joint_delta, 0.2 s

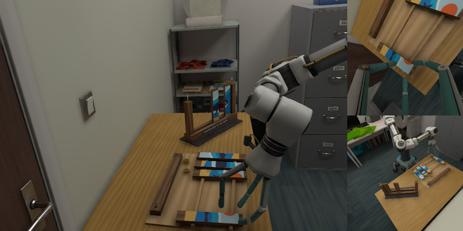R joints 59 28 -70 105 -143 93 76, 557 -34 57, 41 -7 -91, -90 16 -42, 58, tips 0 -35 199, 31 18 200, -31 18 199. Torso joints 317. Base. Camera 679 574 595, 3 -92 -38, -100 0 -8

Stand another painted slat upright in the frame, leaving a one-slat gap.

R489497493489488485500501t500501500i500500500m500500500
